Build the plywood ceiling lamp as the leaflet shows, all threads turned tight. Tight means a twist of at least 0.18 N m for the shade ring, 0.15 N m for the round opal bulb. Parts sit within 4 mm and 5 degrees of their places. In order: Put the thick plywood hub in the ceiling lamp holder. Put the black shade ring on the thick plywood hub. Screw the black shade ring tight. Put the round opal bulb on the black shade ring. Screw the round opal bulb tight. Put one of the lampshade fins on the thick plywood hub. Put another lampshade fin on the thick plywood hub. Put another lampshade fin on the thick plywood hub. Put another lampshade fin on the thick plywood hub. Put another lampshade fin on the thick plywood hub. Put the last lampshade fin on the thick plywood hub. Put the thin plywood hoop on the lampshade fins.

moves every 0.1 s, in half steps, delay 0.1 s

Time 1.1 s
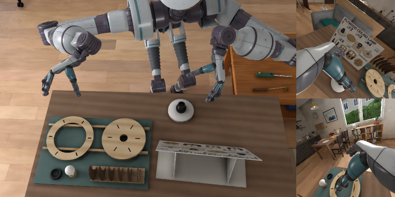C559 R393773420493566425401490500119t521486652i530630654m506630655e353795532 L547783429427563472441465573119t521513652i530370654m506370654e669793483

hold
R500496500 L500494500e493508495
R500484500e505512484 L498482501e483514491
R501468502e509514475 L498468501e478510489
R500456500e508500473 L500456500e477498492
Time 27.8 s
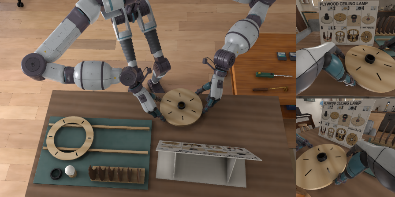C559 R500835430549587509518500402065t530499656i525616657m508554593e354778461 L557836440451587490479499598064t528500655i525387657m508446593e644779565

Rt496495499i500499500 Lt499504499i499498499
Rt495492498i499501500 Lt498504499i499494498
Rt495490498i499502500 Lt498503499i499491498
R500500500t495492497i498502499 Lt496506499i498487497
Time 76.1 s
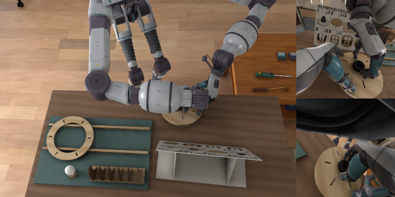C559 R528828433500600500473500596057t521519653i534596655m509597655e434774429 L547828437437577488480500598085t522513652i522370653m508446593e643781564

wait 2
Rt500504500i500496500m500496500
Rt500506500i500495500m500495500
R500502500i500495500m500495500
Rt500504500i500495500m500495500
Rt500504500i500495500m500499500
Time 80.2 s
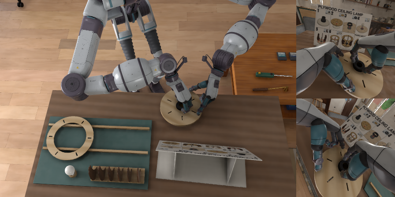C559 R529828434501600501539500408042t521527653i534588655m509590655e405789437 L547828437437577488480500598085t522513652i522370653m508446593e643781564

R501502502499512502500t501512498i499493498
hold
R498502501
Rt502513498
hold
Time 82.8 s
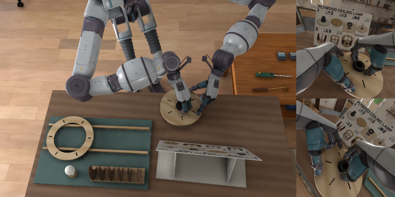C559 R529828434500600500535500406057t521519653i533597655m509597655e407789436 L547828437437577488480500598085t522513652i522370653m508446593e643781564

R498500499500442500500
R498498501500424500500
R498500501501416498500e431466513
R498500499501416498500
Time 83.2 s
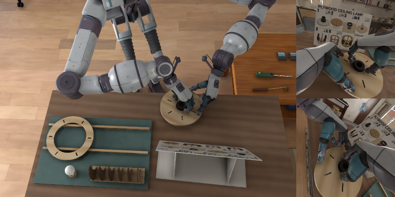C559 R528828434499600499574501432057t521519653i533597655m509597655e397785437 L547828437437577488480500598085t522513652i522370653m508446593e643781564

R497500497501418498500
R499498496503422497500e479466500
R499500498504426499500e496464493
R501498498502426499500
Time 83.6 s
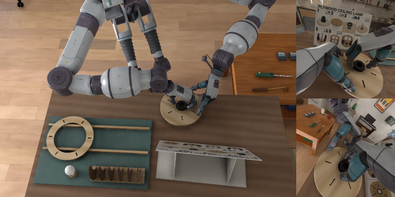C559 R528828434499600499599501485057t521519653i533597655m509597655e389777438 L547828437437577488480500598085t522513652i522370653m508446593e643781564

R501500498502426499500
R501500498504424499500
R499502498502420499500
R501500498502414501500e565506480
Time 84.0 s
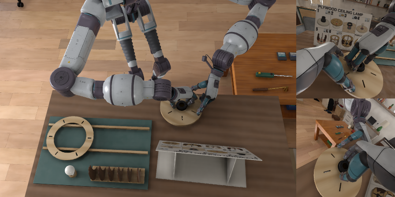C559 R528828434500600499592500540057t521519653i533597655m509597655e394776436 L547828437437577488480500598085t522513652i522370653m508446593e643781564

R502500499501408502500
R504498499501404502500
R504500499501404504500e602498479
R504500499501406504500e602476479
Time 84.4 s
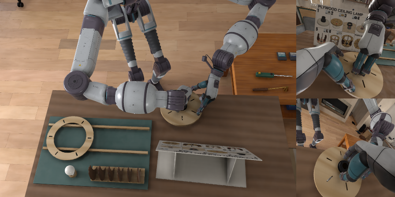C559 R528828433502600500538500593057t521519653i533597655m509597655e414777431 L547829437437577488480500598085t522513652i522370653m508446593e643781564

R502500499499414504500
R502498501499424504500e581478490
R502500501499440504500
R502498499499458502500
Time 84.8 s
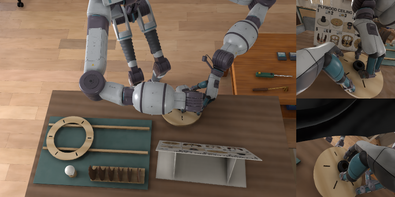C559 R528828433501600500487500599057t521519653i533597655m509597655e427774429 L547828437437577488480500598085t522513652i522370653m508446593e643781564

R500500500499478502500
hold
R500500500
hold
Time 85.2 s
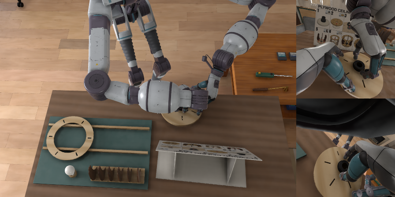C559 R528828433500600500474500596057t521519653i533597655m509597655e433773429 L547828437437577488480500598085t522513652i522370653m508446593e643781564

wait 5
R500502500t500501500i500499500m500498500
R500504500t500505500i500495500m500494500
R500504500i500492500
Rt500505500i500495500m500494500
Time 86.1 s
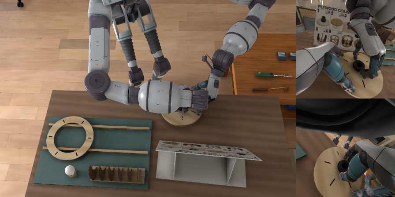C559 R528828433500600500474500596054t521520653i533596655m509595655e433773429 L547828437437577488480500598085t522513652i522370653m508446593e643781564

R500502500t500504500i500495500m500495500
Rt500504500i501500500
Ri500498500m500497499
R500502500500504500500t501514497i499493498m500492497
R500502500500520500500t502524494i498488497m500488495
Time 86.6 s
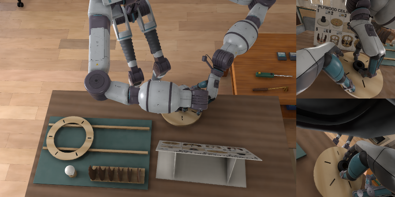C559 R528829433500600500474500596045t521525653i534590655m509590655e433773429 L547828438437577488480500598085t522513652i522370653m508446593e643781564

R500502500500538500500e463500501
R500500500499560498500t502524495i499489498m499486496
R498500501499578498500t502523495
R498500501499590498500t502522495i499490498e407510511
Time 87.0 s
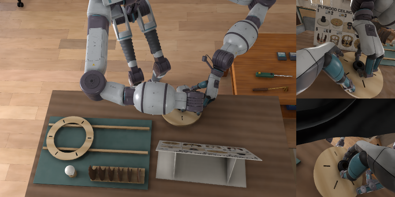C559 R528829433500600499508501600042t521526653i534588654m509590655e422775430 L547829437437577488480500598085t522513652i522370653m508446593e643781564

R498502501499594498500t502521495m500487496
R498502501501596498500t502520496i499492499m500488497e401500520
R496502501501596498500t502519496
R496502501499590498500t502518497i499493499m499489497e412484520
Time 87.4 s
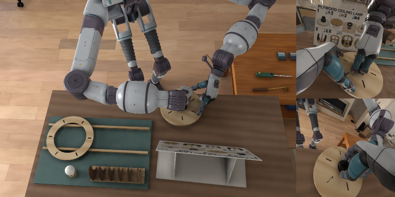C559 R528829433499600500564501577042t521526653i534588654m509589655e407775432 L547828437437577488480500598085t522513652i522370653m508446593e643781564

R497502503499584498500t502517497
R499502502499578498500t503516497m500489497
R499502502499572498500t503515497i500494499m500490497e457498515
R499502502498570499500t503514498e472536519
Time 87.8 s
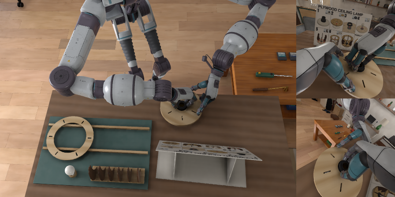C559 R528829433499600501598500517042t520526653i533588655m509590655e391772436 L547828437437577488480500598085t522513652i522370653m508446593e643781564

R499502502498572499500m500491497
R499502502498574499500t503513498i499495499
R501502504498576501500
R501500504498582501500
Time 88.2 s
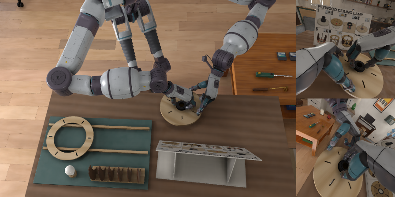C559 R528829434500600501596500471043t521526653i534588655m509590655e389778439 L547828437437577488480500598085t522513652i522370653m508446593e643781564

R502500501498584501500
R502500501498582501500
R502500501498574501500e567528488
R502500501498558501500
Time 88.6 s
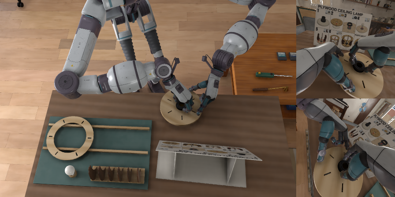C559 R528829434501600501557500418043t521526653i534588655m509590655e400787437 L547828437437577488480500598085t522513652i522370653m508446593e643781564

R502500501499542502500
R502500501499522502500
hold
hold
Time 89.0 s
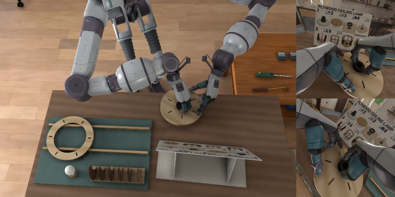C559 R529829434501600501534500406043t521526653i534588655m509590655e406789436 L547828437437577488480500598085t522513652i522370653m508446593e643781564

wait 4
Rt501507499i500497500m500495499
R500498500t500501500i500499500m500499500
Rt500499500i500501500m500501500
hold
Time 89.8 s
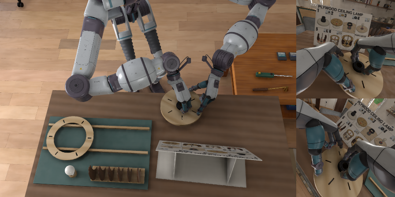C559 R529829434500600500534500406045t521524653i534590655m509590655e407789436 L547828437437577488480500598085t522513652i522370653m508446593e643781564

Rt500499500i500501500m500502500
Ri500501500m500502500
Rt500496500i500505500m500505500
Rt500494500i500507500m500506500
Rt500496500i500505500
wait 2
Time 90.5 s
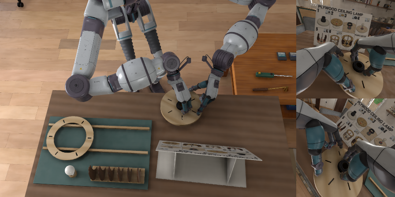C559 R529829434500600500534500406057t521519653i534596655m509597655e407789436 L547828437437577488480500598085t522513652i522370653m508446593e643781564

Rm500500499
Rm500499499
hold
R500498500
R500496500
R500496500500492500500
R500498500500472500500
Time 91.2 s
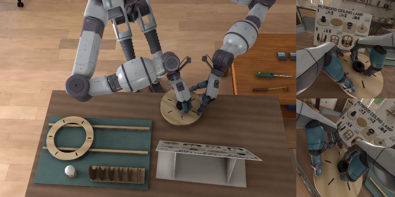C559 R529828434500600500537500407057t521519653i534596655m509597654e406789436 L547828437437577488480500598085t522513652i522370653m508446593e643781564

R498500501500446500500e445474506
R498500501500422500500
R498500499500410500500
R498500499501410498500e441464512
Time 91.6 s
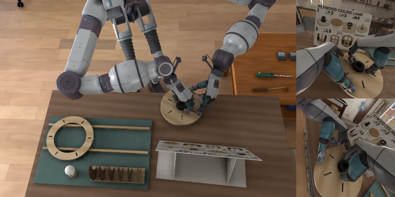C559 R528829434499600499572501431057t521519653i534596655m509597654e398784437 L547828437437577488480500598085t522513652i522370653m508446593e643781564

R499498498503414497500e457450503
R499498496503422497500e477430492
R499498496501428498500e492428488
R499498496502430499500
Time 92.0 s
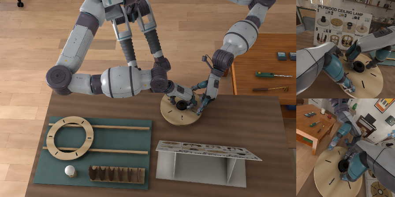C559 R528829434499600499599501485057t521519653i534596655m509597654e389773437 L547829437437577488480500598085t522513652i522370653m508446593e643781564

R501498498504430499500e522486489
R502500499504428499500
R501500498502428499500
R502500499502422501500
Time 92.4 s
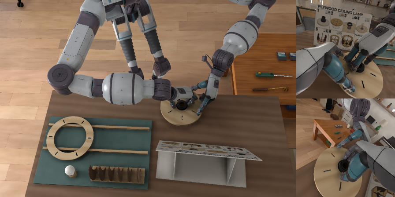C559 R528828434501600499593500537057t521519653i534596655m509597654e393768435 L547828437437577488480500598085t522513652i522370653m508446593e643781564

R502500499501412502500e578512481
R502500499501404502500
R502500499501398504500e606502478
R504502499501398504500
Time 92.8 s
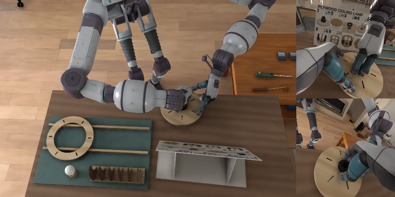C559 R528829433502600499551500586057t521519653i534596655m509597654e407772431 L547828437437577488480500598085t522513652i522370653m508446593e643781564

R506498498499406504500e602488486
R504498499499420504500
R501498502499440504500
R501500502499460502500
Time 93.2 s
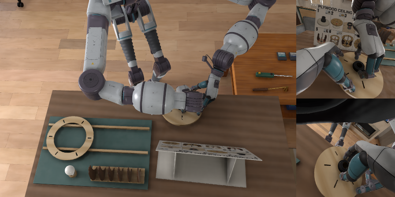C559 R528829433501600501488500599057t521519653i534596655m509597654e427771428 L547828437437577488480500598085t522513652i522370653m508446593e643781564

hold
R500500500499494502500
hold
hold
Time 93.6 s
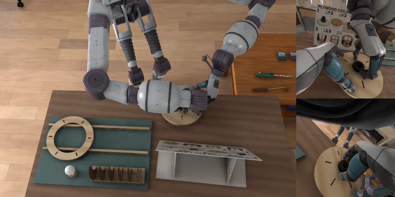C559 R528829433501600500476500597057t521519653i534596655m509597654e432771428 L547828437437577488480500598085t522513652i522370653m508446593e643781564

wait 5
Rt501501500i500499500
Rt501505500i500495500m500496500
Ri500494500m500493500
R499500498t500505500i500494500m500495500
Rt500505500i500494500m500495500
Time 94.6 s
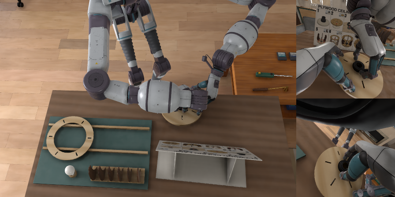C559 R528829433500600500476500597050t522522653i534592655m509593654e432771428 L547828437437577488480500598085t522513652i522370653m508446593e643781564

Ri500499500m500501500
Rt500504500
Rt500505499i499495499m500497499
Rt501513497i499490498m500491498
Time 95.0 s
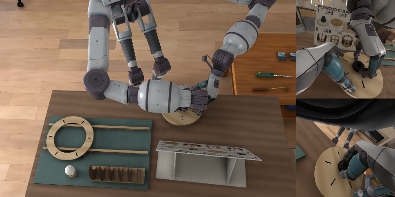C559 R528829433500600500476500597045t522526654i534590655m509592655e432771428 L547828438437577488480500598085t522513652i522370653m508446593e643781564

Rt502520495i498486497m499487497
Rm499489497
Rt501518496
R500502500t501517497i499488498
Rt501516497i499489498m500491498
R502504499t501515497
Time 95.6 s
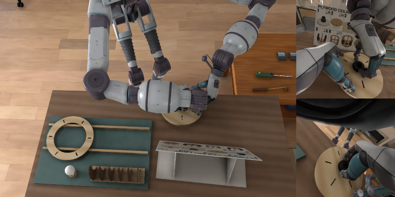C559 R528829433500600500476500597041t521528653i534588655m508590654e432771428 L547828438437577488480500598085t522513652i522370653m508446593e643781564

Rt501514497i499491498m500492498
Rt501513497m500493498
R499504498500516500500t501512497i499492498e487498500
R499504498500538500500t501512498
R499504498502562499500t501513498e440506503
R499504498501584498500t501515497i499491498m500492498
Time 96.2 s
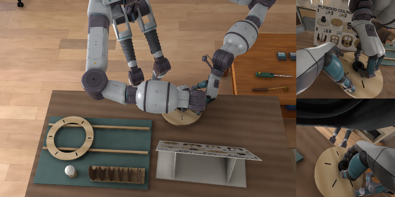C559 R528829433500600499488501599041t521527653i534588655m509590654e429771428 L547828438437577488480500598085t522513652i522370653m508446593e643781564

R498504499499600498500t501516497e400510514
R498504499501606498500i499490498
R498504499501602498500e394498522
R498504499501596498500e405478518
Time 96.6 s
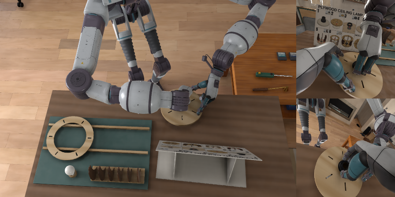C559 R528829434499600499554501584041t521527653i534588654m509590654e410772431 L547828438437577487480500598085t522513652i522370653m508446593e643781564

R498504499501588496500e417464517
R498504499499578496500
R498504501499572496500
R498504501501570498500
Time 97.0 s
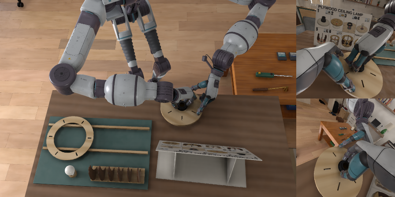C559 R528829434499600500594501534041t521527653i535588654m509590654e395766434 L547828438437577488480500598085t522513652i522370653m508446593e643781564

R498504501501568498500e471526515
R500504500499568498500e481566518
R501504502499572498500t503514497i498491498e496592520
R500504500498578499500e511586515
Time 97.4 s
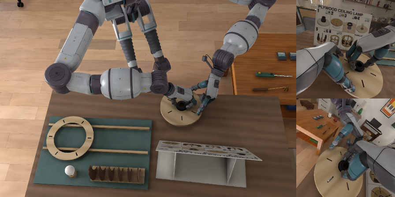C559 R528829434499600501599501484041t521527653i535588654m509590654e389771437 L547828438437577488480500598085t522513652i522370653m508446593e643781564

R500502500498584499500
R501502502498586501500
R501502502498586501500t501516497i498490498
R501502502498576501500e568528490
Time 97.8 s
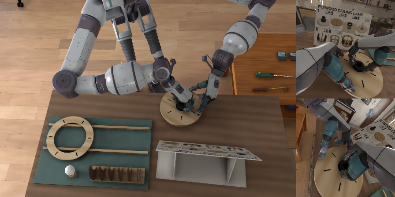C559 R528829434500600501572501431041t522527653i534588654m509590654e395785438 L547828437437577488480500598085t522513652i522370653m508446593e643781564

R501502502498560501500e559506486
R501502502498538501500
hold
R501500502499504502500
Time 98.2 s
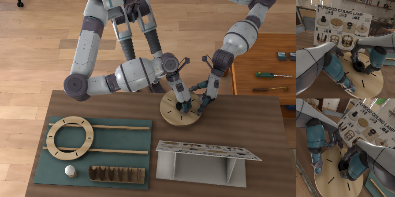C559 R528829434501600501536500407041t522528653i534588655m509590654e405788436 L547829437437577488480500598085t522513652i522370653m508446593e643781564

hold
hold
hold
hold
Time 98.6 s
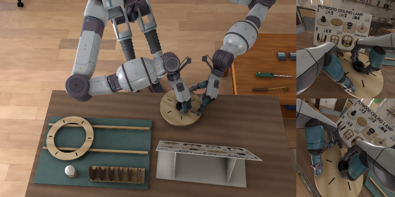C559 R529829434500600500534500406041t521528653i534588655m509590654e407788436 L547828437437577488480500598085t522513652i522370653m508446593e643781564

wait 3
Rt502514497
Rt501507499i500495499m500496499
Rt500499500i500501500m500500501
Rm500501500
hold
Rt500499500i500501500m500501499
Rt500498500i500501500m500501500
Rt500494500i500506500m500505500
Rt500494500i500508500m500507500
Ri500505500
